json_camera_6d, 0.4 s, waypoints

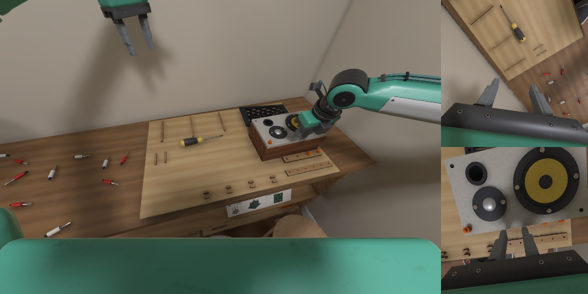R 291 -41 537, -6 47 88, 97 -19 16, 28. L -240 -302 445, 0 64 77, -50 67 -55, 58. Base. Head 0 50. Camera 538, 0 -63 -77
{"right": {"position": [0.291, -0.041, 0.537], "rotation": [-0.243, -0.863, 0.443, 0.968, -0.188, 0.164], "gripper": 0.028}, "left": {"position": [-0.240, -0.302, 0.445], "rotation": [0.868, 0.382, -0.317, -0.496, 0.670, -0.552], "gripper": 0.058}, "base": [0.000, 0.000, 0.000], "head": [-0.002, 0.881]}

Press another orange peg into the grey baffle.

{"right": {"position": [0.373, -0.029, 0.560], "rotation": [-0.243, -0.863, 0.444, 0.969, -0.192, 0.158], "gripper": 0.028}, "left": {"position": [-0.239, -0.302, 0.445], "rotation": [0.868, 0.382, -0.317, -0.496, 0.670, -0.552], "gripper": 0.058}, "base": [0.000, 0.000, 0.001], "head": [-0.002, 0.881]}
